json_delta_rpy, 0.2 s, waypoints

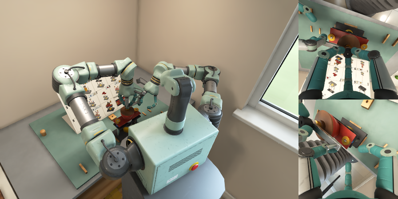R 422 -122 183, -12 56 -82, 18 -80 -57, 55, tips 0 -36 137, 30 18 137, -31 18 137. L 412 -18 243, 0 -1 -100, -86 50 -1, 19, tips 0 17 146, 16 -8 146, -16 -9 146. Base. Camera -292 333 986, 61 -43 -67, -52 -85 6

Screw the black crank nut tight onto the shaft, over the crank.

{"right": {"position": {"x": 0.1, "y": -0.1, "z": 0.0}, "thumb": {"thumb_x": 0.0, "thumb_y": 0.1, "thumb_z": 0.8}, "index": {"index_x": 0.4, "index_y": 0.0, "index_z": 0.2}, "middle": {"middle_x": -0.2, "middle_y": 0.2, "middle_z": 0.1}}, "left": {"position": {"x": -0.9, "y": -0.3, "z": -0.2}, "rotation": {"roll": 0.1, "pitch": 0.0, "yaw": 7.5}, "grip": 0.16, "thumb": {"thumb_x": 0.0, "thumb_y": 2.0, "thumb_z": 0.0}, "index": {"index_x": 2.0, "index_y": -1.0, "index_z": 0.0}, "middle": {"middle_x": -2.0, "middle_y": -1.0, "middle_z": 0.0}}, "base": {"forward": 0.0, "left": 0.1, "turn_left": 0.0}}
